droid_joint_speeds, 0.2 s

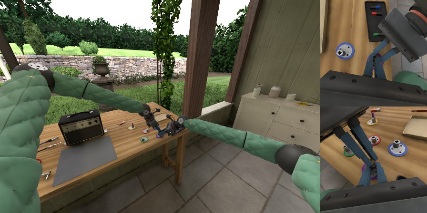R joints 80 16 -90 85 -70 41 -40, 794 267 20, -7 78 -62, 100 8 0, 17. L joints -54 130 36 111 107 -31 -4, 792 281 52, 33 -37 -87, -75 -66 0, 7. Torso joints 536. Camera 150 36 532, 87 32 -39, 34 -94 0

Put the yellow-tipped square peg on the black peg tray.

[0.00, 0.00, 0.00, 0.00, 0.00, 0.00, 0.00, 1.00, 0.07, -0.02, 0.03, 0.02, 0.05, -0.08, -0.01, 1.00, 0.000]
